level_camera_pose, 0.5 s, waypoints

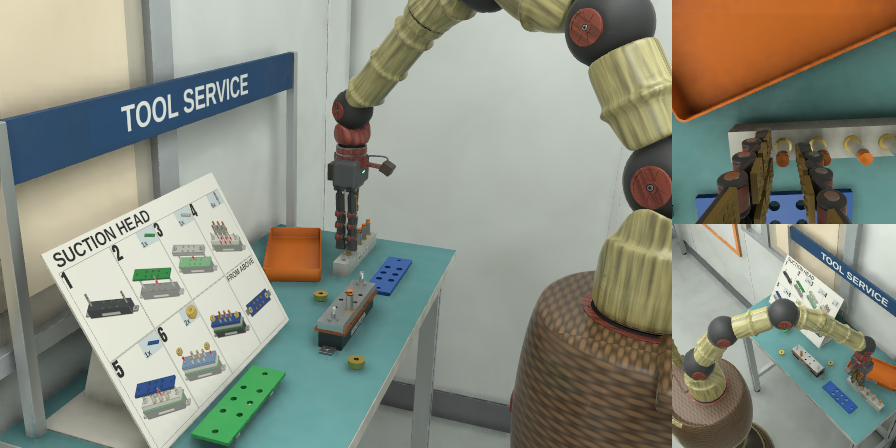R 42 538 1415, 0 100 0, 34 0 94, 21. Base. Camera 605, 1 34 94, 100 -3 0
R510635604500600500534500594021 B500500500

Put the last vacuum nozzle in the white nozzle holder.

R510623587500600500534500594021
